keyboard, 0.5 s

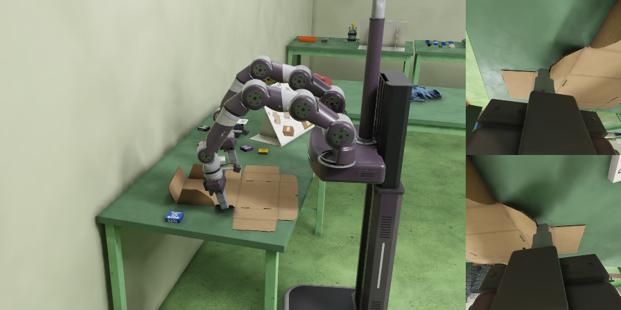R 10 916 2134, 27 96 -11, 10 9 99, 0. L -31 915 1741, 28 96 5, 13 -9 99, 0. Base. Camera 965, 0 38 93, 100 0 0

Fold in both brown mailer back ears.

R> a4 r19 s70 e2 j14 L> d10 r19 w71 i3 q2 j14
